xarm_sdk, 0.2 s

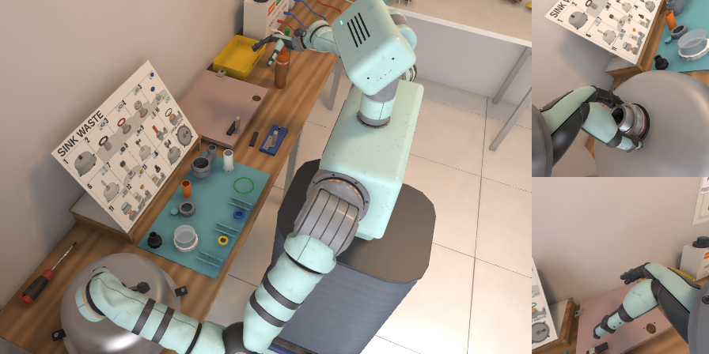R 421 -403 1058, 52 63 -57, 77 -64 0, 81, tips 13 -10 103, 18 89 104, 3 90 105. L 464 423 897, -1 0 -100, -83 56 1, 61, tips 14 -2 105, 20 -76 105, 5 -76 105. Base. Camera 30 681 1839, 19 -61 -77, -93 -37 6
right.set_servo_cartesian([420.7, -403.0, 1057.9, 180.0, -54.9, 50.2])
right.set_gripper_position(850)
right.move_thumb(12.7, -10.4, 103.3)
right.move_index(17.8, 89.0, 104.3)
right.move_middle(3.4, 89.6, 105.3)
left.set_servo_cartesian([464.3, 423.3, 896.9, 179.3, -0.2, -123.8])
left.set_gripper_position(639)
left.move_thumb(13.7, -2.5, 104.8)
left.move_index(20.4, -75.5, 105.5)
left.move_middle(5.0, -75.8, 105.4)
base.move(0.0, 0.0, 0.0)

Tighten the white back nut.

right.set_servo_cartesian([421.3, -403.2, 1057.3, 180.0, -54.9, 50.2])
right.move_thumb(12.6, -10.3, 103.3)
left.set_servo_cartesian([464.8, 421.9, 896.3, 179.6, 0.2, -98.8])
left.set_gripper_position(643)
left.move_thumb(13.5, -2.2, 104.8)
left.move_index(20.3, -75.8, 105.5)
base.move(0.2, -0.1, 0.0)
